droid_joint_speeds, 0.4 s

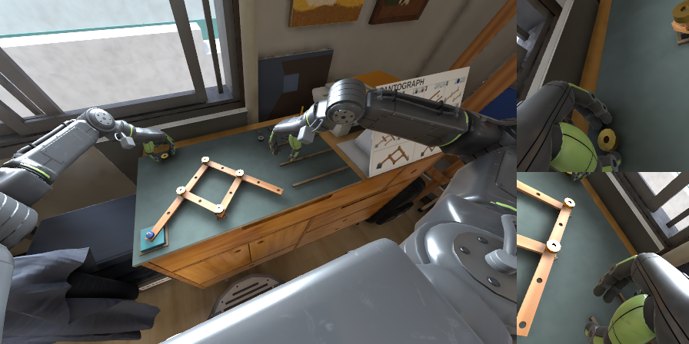R joints 81 75 -72 131 76 -65 30, 408 -233 134, 0 0 -100, 88 47 0, 32, tips 15 23 124, 23 70 126, 6 70 125, -10 40 66, -22 39 59. L joints 82 23 -87 45 111 -56 -47, 657 136 28, 0 0 -100, -51 86 -1, 35, tips 14 -22 124, 23 -72 126, 6 -72 125, -10 -40 66, -21 -39 60. Torso joints 359. Base. Head -21 51. Camera 94 -29 502, 58 -23 -78, -36 -93 0

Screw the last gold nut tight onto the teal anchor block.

[0.00, 0.00, 0.00, 0.00, 0.00, 0.00, 0.00, 0.67, 0.000, 0.000, 0.000, 0.000, 0.000, 0.000, 0.000, 0.000, 0.000, 0.000, 0.000, 0.000, 0.000, 0.000, 0.000, 0.00, -0.01, 0.00, -0.02, 0.00, 0.00, -0.01, 0.72, 0.002, -0.010, 0.000, 0.000, 0.012, 0.000, 0.000, 0.013, 0.000, 0.000, 0.000, 0.000, 0.000, 0.000, 0.000, 0.000, 0.000, 0.000, 0.000, 0.00, 0.00]
